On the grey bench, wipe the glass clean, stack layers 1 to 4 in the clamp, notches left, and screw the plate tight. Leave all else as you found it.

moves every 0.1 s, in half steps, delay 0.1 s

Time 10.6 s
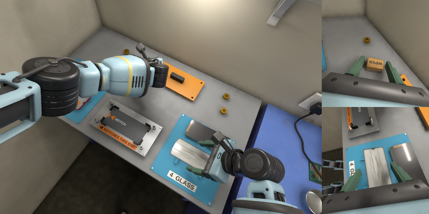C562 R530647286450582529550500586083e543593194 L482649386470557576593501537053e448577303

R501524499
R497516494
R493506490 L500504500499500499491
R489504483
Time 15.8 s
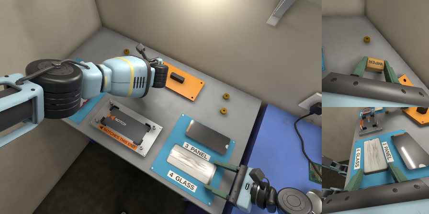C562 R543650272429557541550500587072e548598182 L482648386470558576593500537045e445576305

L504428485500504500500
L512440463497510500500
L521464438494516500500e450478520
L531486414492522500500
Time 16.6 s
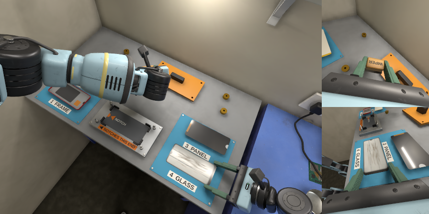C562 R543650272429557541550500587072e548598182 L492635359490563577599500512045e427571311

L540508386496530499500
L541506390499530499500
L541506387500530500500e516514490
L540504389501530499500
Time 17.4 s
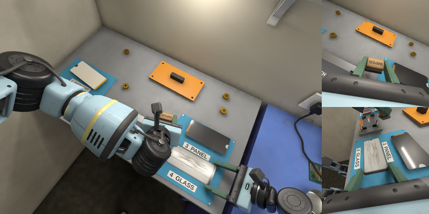C562 R543650272429557541550500587072e548598182 L510637310526562574595499468045e433580305

L537502400509526497500
L528508420507520496500
L519516445504514499500e527516482
L510518473503508500500e517508489
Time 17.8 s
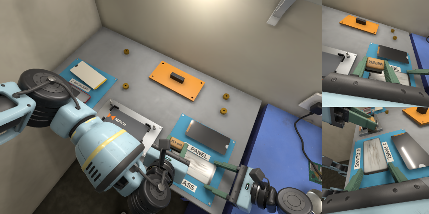C562 R543650272429557541550500587072e548598182 L517638291539558571588499452045e440585299

L504516493
L500510500
hold
L500502500
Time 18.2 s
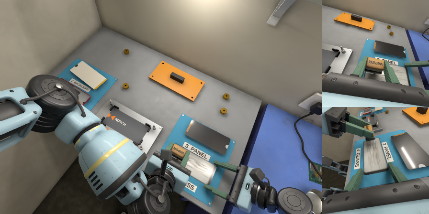C562 R543650272429557541550500587072e548598182 L518641289541557571587500450045e441586298

hold
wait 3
L508514500
L517530500
L521540502
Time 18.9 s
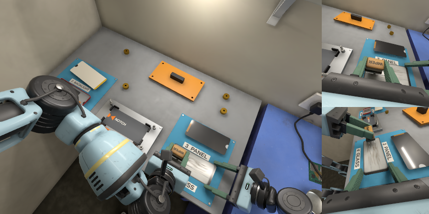C562 R542650272429557541550500587072e548598182 L520644289541557571587500450045e442587297

L521540502
L523530495
L526528483
L544526471
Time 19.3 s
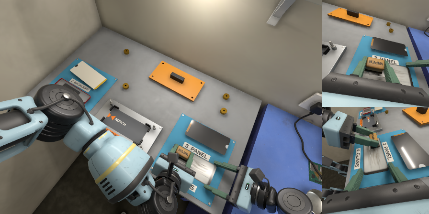C562 R543650271429558541550500587072e548597182 L524648289541555573587501451045e447589293

L561526460
L569524453
L566524453
L543524458
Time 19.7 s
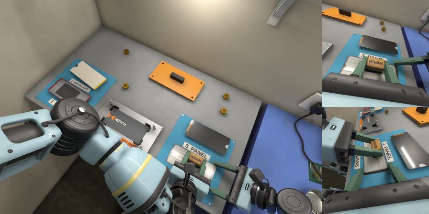C562 R542650271429558541550500587072e548598182 L536648282541555573587501451045e458591284

L519524465
L489524483
L463524499e474502519
L439524520
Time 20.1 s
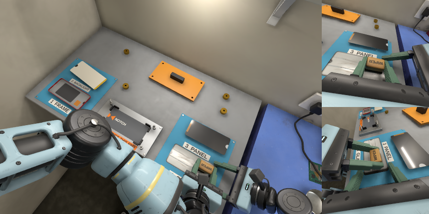C562 R543650271429557541550500587072e548598182 L539648278543554572586500449045e459591283

L422526537
L419526546
L426526544
L453526540
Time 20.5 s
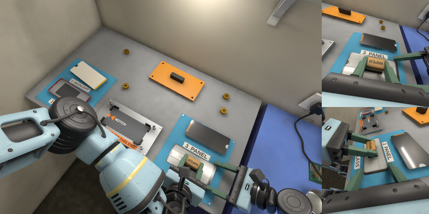C562 R542650271429557541550500587072e548598182 L525648285543555572586500449045e448590292

L481526532
L513526513
L535526493
L558524474
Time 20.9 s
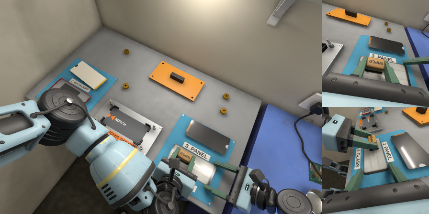C562 R542650271430558541550500586072e548598182 L525648287541555573587501451045e449590291

L567524460
L564524457
L552524461
L523524466
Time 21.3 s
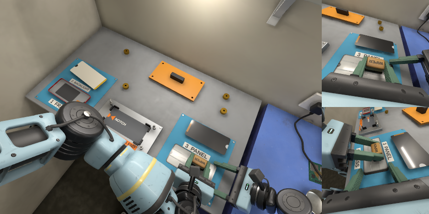C562 R542650271429558541550500587072e548598182 L539648280541554573587501451045e460591283

L495524474e502504493
L463524494
L440524516
L423526536
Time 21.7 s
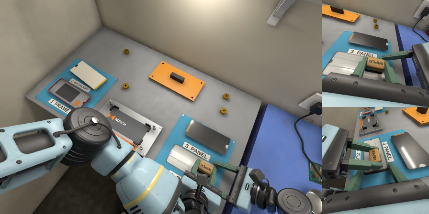C562 R542650271429557541550500587072e548598182 L537648278543554572586500449045e457591285

L420524544
L427522543
L439514534
L453494526
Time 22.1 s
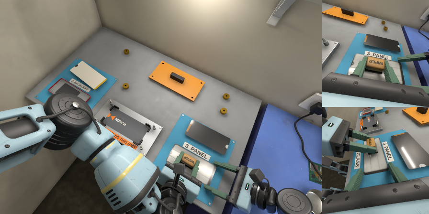C562 R542650271429557541550500587072e548598182 L524648285543555572586500449045e445589293

L469470519
L486460514
L491472506
L494488500
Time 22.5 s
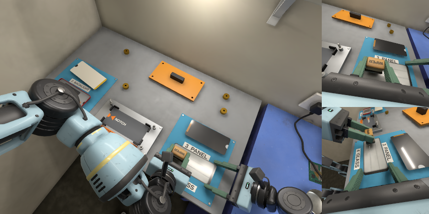C562 R543650272429558541550500587072e548598182 L518642289541557571587500450045e441586298

hold
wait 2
R499502499
hold
L499504499
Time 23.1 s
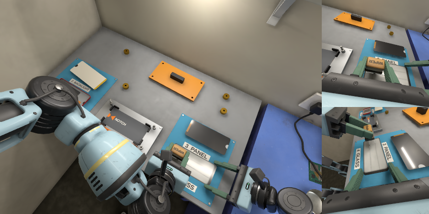C562 R543650272429557541550500587072e548598182 L518641289541557571587500450045e441586298

hold
hold
hold
L507516502
L517532503e517506489
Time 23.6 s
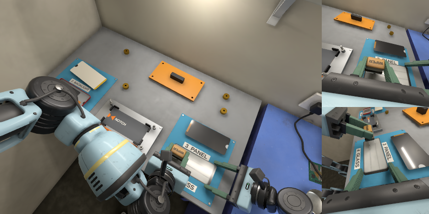C562 R543650272429557541550500587072e548598182 L518642289541557571587500450045e441587298

L521542502
L521540502
L521532493
L524528485
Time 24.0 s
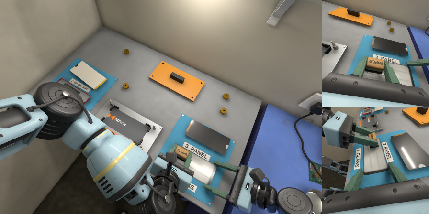C562 R543650272429558541550500587072e548597182 L523648290541555572587500451045e445588294

L543528472
L561528460
L569528453
L566528453
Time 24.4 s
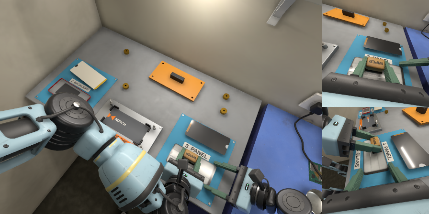C562 R542650271430558541550499586072e548598182 L532648285540554574587501451045e455590287

L545528457
L520528464
L489528480
L466528497
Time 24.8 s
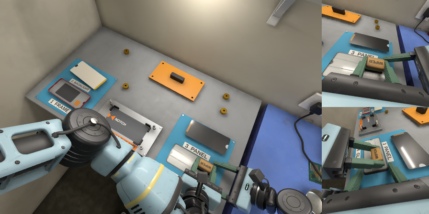C562 R542650271429558541550499587072e548598182 L540648279541554573587501451045e460591282

R501498501499500501500 L439528517e456502535
L420528536
L416528546
L424528546
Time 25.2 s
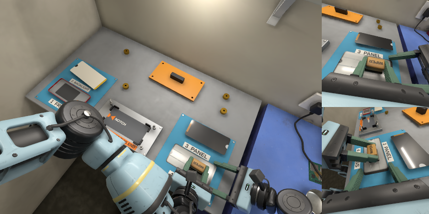C562 R542650271429557541550499586072e548598182 L530648281543554572586500449045e451590290

L450528540
L480528534
L511528514
R501502501 L534528495
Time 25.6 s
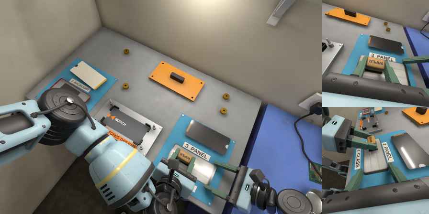C562 R542650271429557542551500586072e548598182 L524648287542555573587500450045e447589293

L557528475
L568528461
L564528457
L553528460
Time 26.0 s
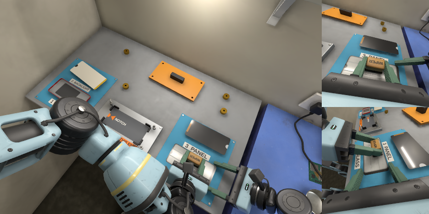C562 R542650271430558541551500586072e548598182 L537648282540554574587501451045e458591285

L525528465
L493528473
L463528494e476504515
L440528513
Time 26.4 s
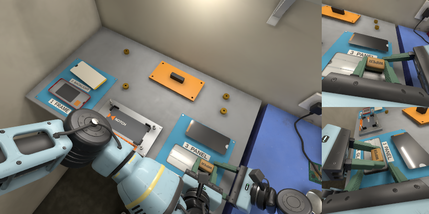C562 R542650271429557541550500587072e548598182 L540648278542554573586501450045e460591283

L422528534
L417528544
L424524543
L437518536
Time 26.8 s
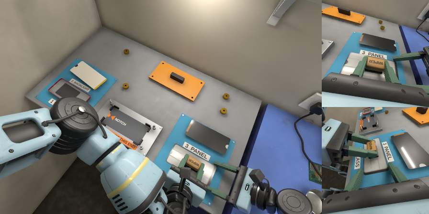C562 R542650271429557541550500587072e548598182 L527648283543554572586500449045e448590292

L453496526
L466474519
L484462512
L491470506
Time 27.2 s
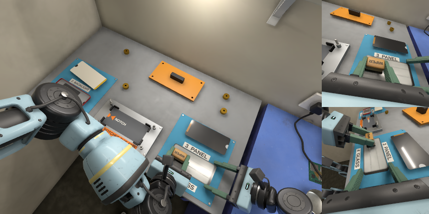C562 R543650272429557541550500587072e548598182 L519644288541557571586500450045e441587298

L493488501
hold
L500502500
hold
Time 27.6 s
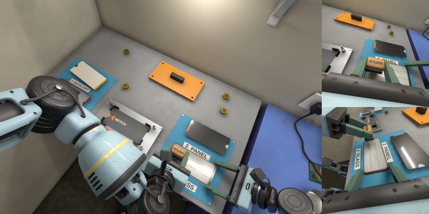C562 R543650272429557541550500587072e548598182 L518641289541557571587500450045e441586298

hold
hold
L507518502
L516532502
L520542500
